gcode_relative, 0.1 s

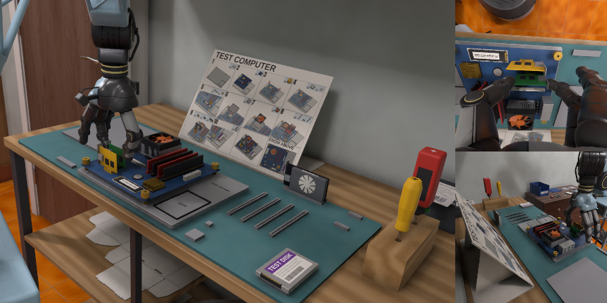R 472 340 89, 1 3 -100, -23 97 2, 60, tips 0 -44 175, 30 94 176, 0 40 178, -30 95 176. Base. Camera 79 -598 514, 57 72 -39, 80 -59 8

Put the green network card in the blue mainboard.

G91 G1 X0.0 Y0.0 Z0.0 A0.0 B0.0 C0.0 S64.1
M100 (thumb) 0.0 -2.0 0.1
